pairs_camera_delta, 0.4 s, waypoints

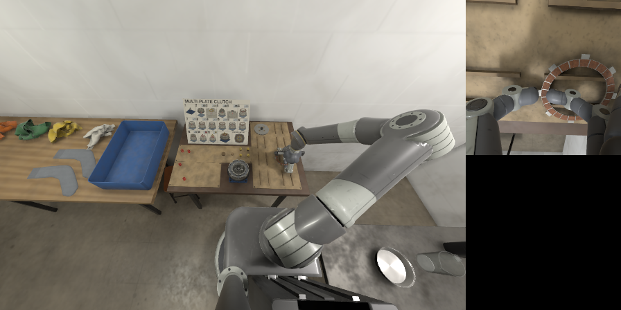R 334 65 988, 0 55 84, 3 -84 55, 10, tips 0 -19 158, 30 120 161, 0 14 159, -30 121 160. Camera 874, 0 -55 -84

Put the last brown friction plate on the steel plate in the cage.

position x=-13 y=-28 z=-47 rotation rx=+0.6 ry=+1.5 rz=+2.3 grip=-10 thumb thumb_x=+0 thumb_y=+3 thumb_z=-1 index index_x=+0 index_y=-8 index_z=+6 middle middle_x=+0 middle_y=-3 middle_z=-1 ring ring_x=+0 ring_y=-13 ring_z=+9
